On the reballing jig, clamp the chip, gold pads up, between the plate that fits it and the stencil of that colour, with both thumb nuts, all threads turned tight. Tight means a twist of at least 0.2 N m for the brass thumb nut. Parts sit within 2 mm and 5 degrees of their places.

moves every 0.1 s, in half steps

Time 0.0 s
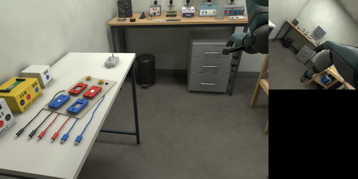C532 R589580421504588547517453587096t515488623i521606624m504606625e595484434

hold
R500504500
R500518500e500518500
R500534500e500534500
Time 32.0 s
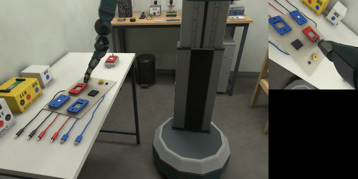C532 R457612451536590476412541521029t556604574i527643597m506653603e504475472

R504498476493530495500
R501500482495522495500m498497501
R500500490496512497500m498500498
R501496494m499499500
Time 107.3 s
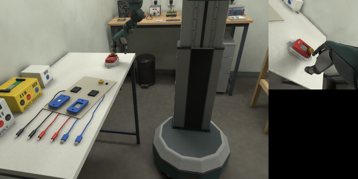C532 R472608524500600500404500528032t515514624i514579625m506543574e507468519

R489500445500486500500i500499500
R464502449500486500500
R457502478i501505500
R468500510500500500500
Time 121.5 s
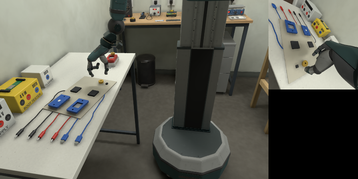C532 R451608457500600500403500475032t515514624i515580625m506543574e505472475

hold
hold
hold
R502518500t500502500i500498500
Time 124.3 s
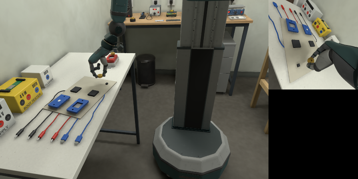C532 R451608457500600500403500475010t515529624i515564626m507544568e505474475

R498442536500508500500m500500497
R497456560500512500500
R497476583500516500500
R501492598500520500500m500501497
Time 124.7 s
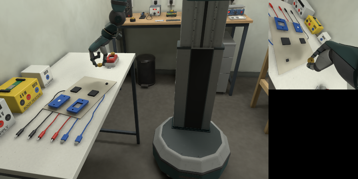C532 R451601468500600500402500482010t515529624i515564626m507544565e506464482

R505498607500522500500
R509500607500522500500
R513500606500522500500
R518500605500522500500
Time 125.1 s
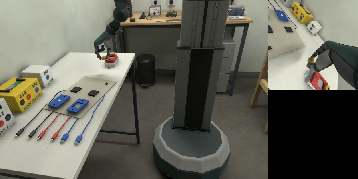C532 R454600492500600500400500501010t515529624i515564626m507545563e505463495

R521502599500520500500
R523506589500518498500
R515514562500512500500
R508522532500506500500
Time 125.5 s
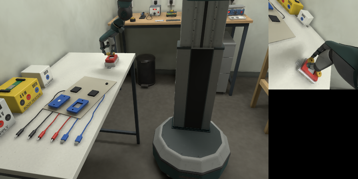C532 R457602508500600500401500512010t515529624i515564626m507545563e505463505

R504518513
hold
R502500502500500500500
hold
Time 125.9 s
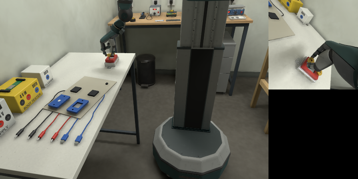C532 R458604509500600500401500513010t515529624i515564626m507545563e505465506

hold
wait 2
R500502500
R498504500
R498508500
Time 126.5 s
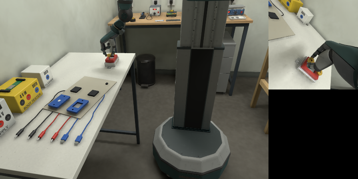C532 R457605509500600500401500513010t515529624i515564626m507545563e505466506

R500510498
R502510498
R500508500
R500508500
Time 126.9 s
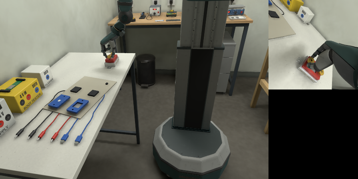C532 R458607508500600500401500513010t515529624i515564626m507545563e504468506

R500506500
R500504500
R500502500
hold
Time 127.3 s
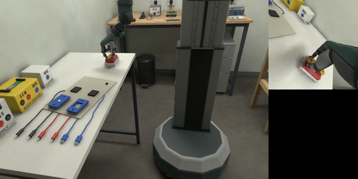C532 R458608508500600500401500513011t515528625i515565626m507545563e504469506

hold
Rt501506499i501494499
Rt500501500i500500501
Rt500498500i500502500
Rt500496500i500504500
Rt500490500i500511499m500500502
Rt500485500i500515499m500497504
Rt500489500i500511500m500499509
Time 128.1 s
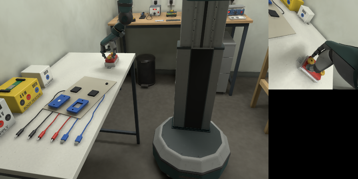C532 R457608508500600500401500513025t515519625i515575626m507544565e504469506

Rt500495500i500505500m500499507
Rm500501506
Rm499501503
R502500500
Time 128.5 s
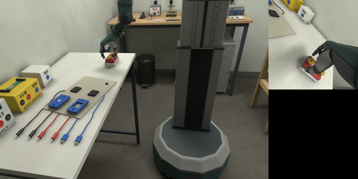C532 R457608508500600500401500513032t515514625i515580626m507543573e504469506

R506498499m500500501
R508498499m500500501
R508498499
R513498504
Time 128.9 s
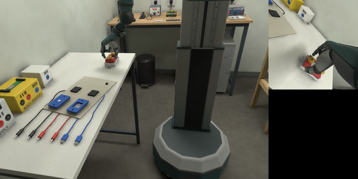C532 R459607508500600500401500513032t515514625i515580626m506543574e504468506

R526498513500504500500
R537500519500506500500
R542500524500508500500
R541500507500502500500
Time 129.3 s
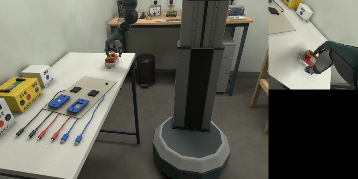C532 R466607512500600500401500517033t515514625i515582626m506544574e505467509

R531500475500494500500i500497500
R509500451500488500500i500499500
R482500442500486500500i502500500
R463502457500488500500
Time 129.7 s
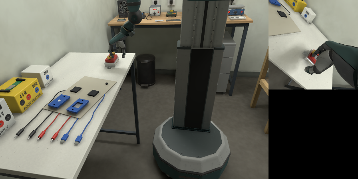C532 R469607505500600500401500511029t515514625i515575625m506543574e504467505

R459502489500496500500i501506500
R472500521500504500500i500502500
R490498545500510500500
R512500549500512500500i499499500
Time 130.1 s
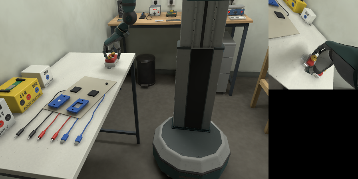C532 R463607506500600500401500511033t515514625i516581626m506544574e504468506

R533500544500512500500
R542500518500506500500i499492500
R535500476500496500500
R511500449500488500500i500499500
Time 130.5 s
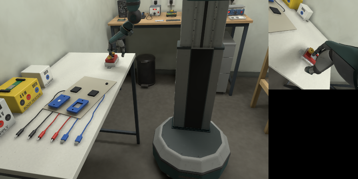C532 R469607510500600500401500515031t515514625i514578625m506544574e504467508

R484502442500486500500
R464502461500490500500i501505500
R461502491i501506500
R474500522500504498500i500502500
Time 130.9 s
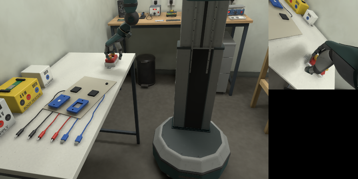C532 R465608503500600500400500509032t515514625i515579625m506544574e504468503

R490498545500510500500
R511498551500512500500i499499500
R535500545500512500500
R542500518500506500500i499493500
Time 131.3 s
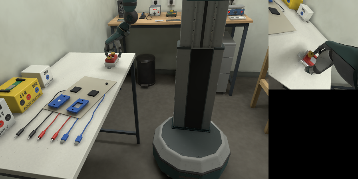C532 R465608512500600500401500516034t515515625i515583625m506544574e504467509

R535500476500496500500i500494500
R511500449500488500500i500498500
R484502442500486500500i501500500
R465502459500490500500i501504501
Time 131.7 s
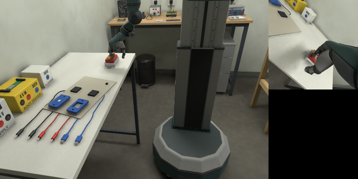C532 R469607504500600500401500510030t515514625i515575625m506543574e504467504

R461502491i501505501
R473500524500504500500
R492498547500510500500
R511498551500512500500
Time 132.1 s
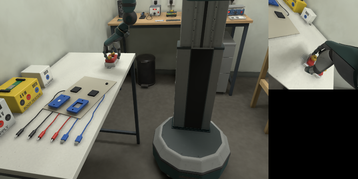C532 R463608507500600500401500512034t515515625i517584626m506544574e504468506

R533500544500512500500i498495499
R542500516500506500500i498492499
R535500476500496500500i499493499
R511500451500488500500i500498500
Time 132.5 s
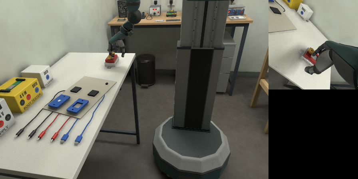C532 R469607510500600500401500515031t515514625i514578625m506544574e504467508

R484502444500486500500i501501501
R465502459500490500500i501504501
R461502491i501506501
R474500522500504500500
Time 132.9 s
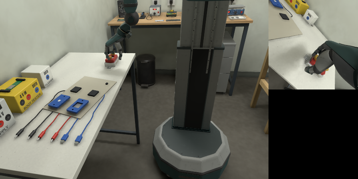C532 R465608502500600500400500509031t515515625i515578626m506544574e504468503

R492498545500510500500i500501500
R511500551500512500500
R533500544500512500500i498495499
R544500518500506500500i499492499
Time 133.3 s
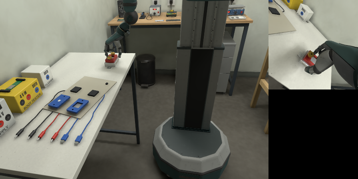C532 R465608512500600500401500516034t515515625i515583626m506544574e504468509

R537500476500496500500i500493499
R511500449500488500500i500499500
R482500444500486500500
R464502461500490498500i501505501
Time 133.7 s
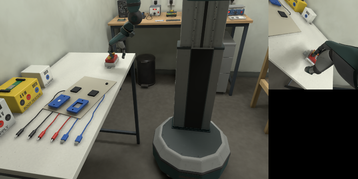C532 R468608504500600500401500510030t515514625i515575625m506543574e504467505

R461502491
R474500522500504500500
R492498545500512502500
R511500551500514500500i499500500
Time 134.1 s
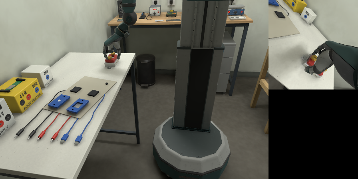C532 R463608507500600500401500512034t515515625i517584626m506544574e504468506

R534500547500512500500i498495500
R542500518500504500500i499492500
R535500476500494500500i500493500
R511500449500488500500i500499500
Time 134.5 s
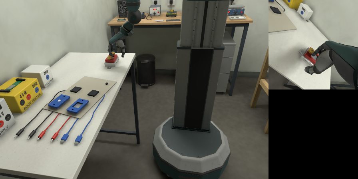C532 R469608510500600500401500515031t515514625i514578625m506544574e504467508

R484502444500486500500i501501500
R464502461500490500500
R461502491500498500500i501506500
R474500522500504500500i500502500
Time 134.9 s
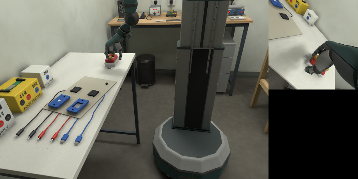C532 R464608503500600500400500509032t515514625i515579625m506544574e504468503

R492498545500510500500
R511498551500512500500i499499500
R535500545500512500500
R539500529500508500500i499492500
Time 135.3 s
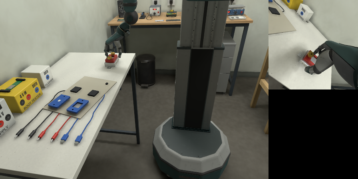C532 R465608512500600500401500516034t515515625i515583626m506544574e504468509

R522500512i500493500
Ri500499500
hold
hold
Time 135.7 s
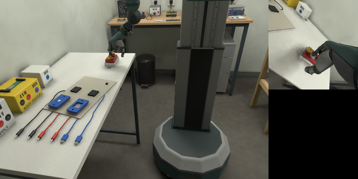C532 R468608513500600500402500517031t515514625i515578626m506544574e505468510

hold
R508500477500496500500
R511500451500490500500
R494500442500486500500
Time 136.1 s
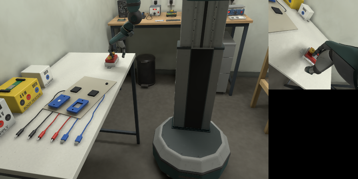C532 R470608509500600500401500514030t515514625i513577625m506543574e504468508

R471500446500486500500i502503500
R460500473
R464500506500500500500i500505500
R481500535500508500500i500501500
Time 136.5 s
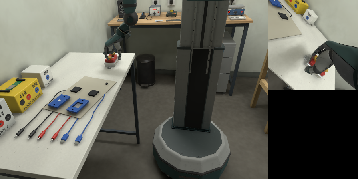C532 R463608504500600500400500509032t515515625i515580625m506544574e504468504

R501500551500512500500
R524500549500512500500
R541500534500510500500i499494500
R540500495500500500500i499493500
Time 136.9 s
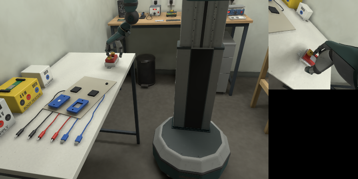C532 R467608512500600500401500517033t515515625i515581625m506544574e504468510

R524500460500492500500i500496500
R498502445500488500500i500499500
R471502448500486500500
R460502475i501505501
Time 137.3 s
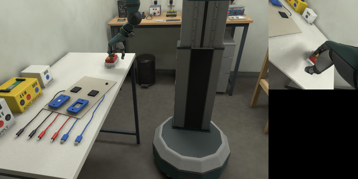C532 R467608503500600500400500510030t515514625i515576625m506543574e504468504

R464500506500500500500i501505501
R483498536500508500500i500502500
R501500551500512500500
R522500549500512500500
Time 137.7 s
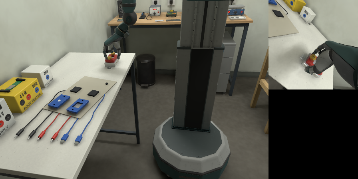C532 R463608508500600500401500513034t515515625i516585626m506544574e504468507

R541500534500510500500i498494500
R540500495500500500500i500493500
R524500460500492500500
R498500445500486500500i501499500
